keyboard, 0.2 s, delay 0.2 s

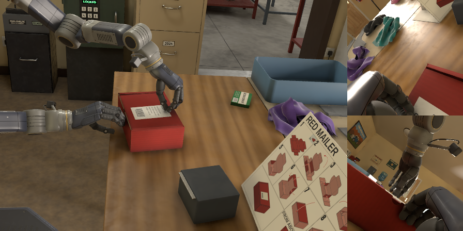R -123 632 1045, 76 61 22, 59 -79 17, 31, tips 15 24 124, 21 70 125, 4 70 125, -13 71 121, -28 73 109. L 33 584 1098, 0 100 -1, -97 0 23, 0, tips 15 -44 122, 21 -53 124, 4 -53 124, -12 -56 121, -28 -59 109. Base. Camera 675, 4 49 87, 100 -9 0

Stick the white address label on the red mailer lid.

L> a10 s2 q2 z3 thumb -1 10 4 index 0 -7 3 middle 0 -3 1
